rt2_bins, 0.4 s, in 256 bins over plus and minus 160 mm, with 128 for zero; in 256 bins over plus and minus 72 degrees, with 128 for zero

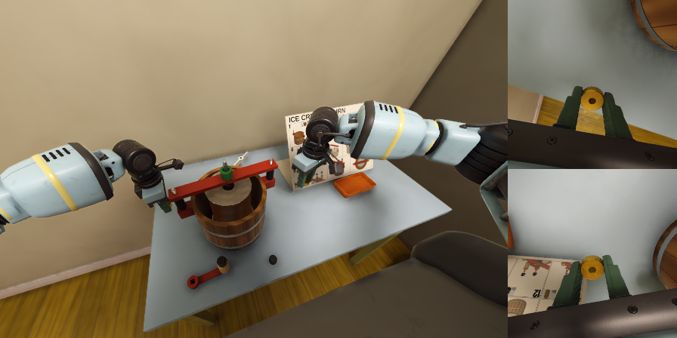R 502 -297 124, 0 -1 -100, -33 94 -1, 29. L 584 157 71, 0 0 -100, -99 -17 0, 29. Base. Head -18 45. Camera 200 -24 549, 67 -21 -71, -30 -95 0

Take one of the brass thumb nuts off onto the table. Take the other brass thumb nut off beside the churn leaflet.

0 128 125 62 128 128 114 204 129 128 90 128 128 128 206 128 128 128 128 128
